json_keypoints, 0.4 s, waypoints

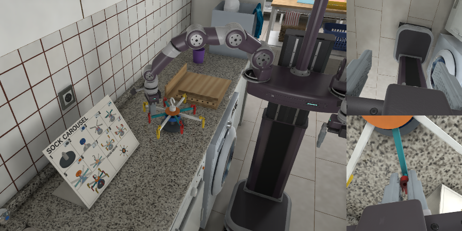R 256 -651 124, -1 1 -100, 72 69 0, 14. L 383 155 280, 0 0 -100, 0 -100 0, 94. Base. Camera 1300 -91 971, -74 -31 -59, -39 92 0
{"right": {"points": [256.6, -651.7, 243.6, 243.4, -662.5, 123.6, 267.8, -639.2, 123.6]}, "left": {"points": [383.0, 155.2, 400.2, 382.9, 98.3, 280.1, 382.9, 212.3, 280.3]}, "base": [0.0, 0.0, 0.000]}

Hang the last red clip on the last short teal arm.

{"right": {"points": [256.9, -650.9, 233.2, 248.6, -657.1, 113.2, 263.1, -643.3, 113.2]}, "left": {"points": [383.5, 155.7, 400.0, 383.4, 98.8, 279.9, 383.4, 212.8, 280.0]}}
